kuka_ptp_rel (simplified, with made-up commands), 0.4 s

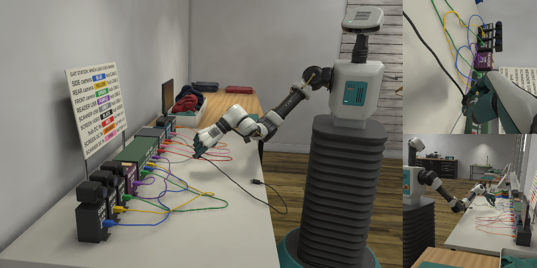R joints 27 35 89 -4 -77 -4, 517 -573 885, -14 -61 -78, 97 -22 0, 8, tips 14 31 124, 16 61 126, 6 45 63, -10 43 55, -22 42 50. Torso joints 283. Base. Camera 1624 -132 1325, -89 -35 -28, -37 93 2

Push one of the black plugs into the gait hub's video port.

PTP_REL {A1 0.03, A2 -0.03, A3 -0.06, A4 -0.02, A5 0.03, A6 -0.02}
GRIP(0.0)
SET_thumb({thumb_x 1.4, thumb_y 0.3, thumb_z -0.8})
SET_base({forward 0.3, left -0.2, turn_left 0.02})
